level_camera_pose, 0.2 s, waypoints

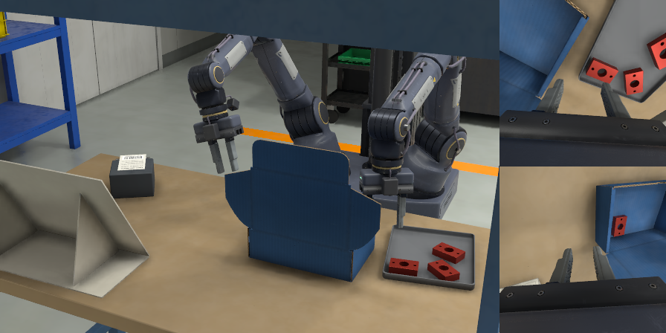R -65 679 1586, 21 94 -26, 87 -30 -39, 30. L 293 741 1405, 1 99 -14, 100 0 4, 57. Base. Camera 860, -1 39 92, 100 1 0
R484670647521594474587470461030 L573685601501599486600500504057 B500500500

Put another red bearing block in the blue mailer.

L587688597503599487598500520057
